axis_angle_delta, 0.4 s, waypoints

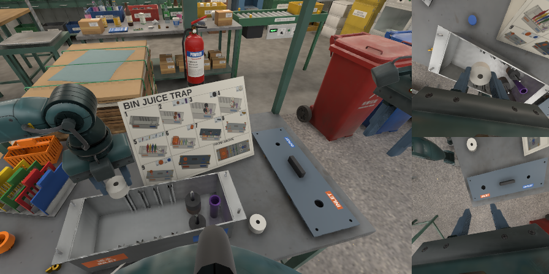R 382 -328 316, 0 -1 -100, 97 26 0, 44. L 343 216 193, -1 1 -100, 49 -87 -1, 42. Base. Camera 112 3 572, 72 2 -69, 3 -100 0

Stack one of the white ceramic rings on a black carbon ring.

right position: 0.0 0.0 0.0; rotation: 1.00 0.02 0.05 0.1
left position: 2.3 -11.9 -2.0; rotation: -0.04 -0.04 -1.00 10.2; gripper: 3.2
base: 0.0 0.0 0.0
